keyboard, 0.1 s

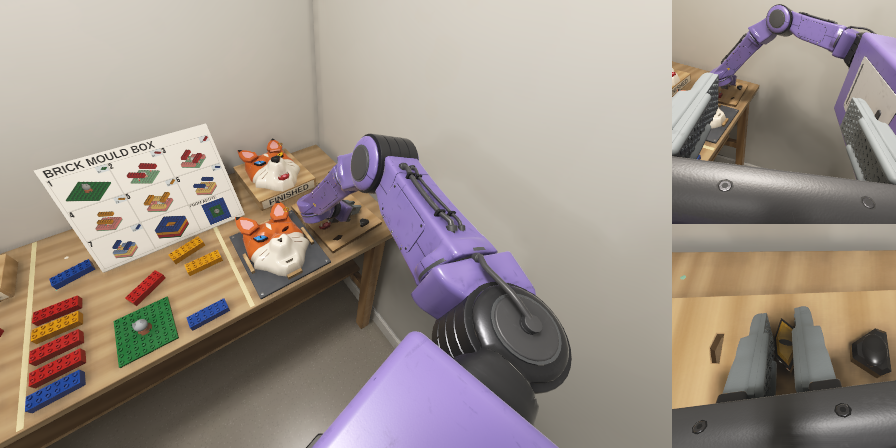R 58 665 674, 57 58 59, 72 0 -69, 18. L -381 193 -61, 71 7 70, 70 1 -71, 94. Base. Head -45 48. Camera 701, 0 74 67, 100 0 0

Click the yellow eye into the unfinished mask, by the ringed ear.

R> r6 x18
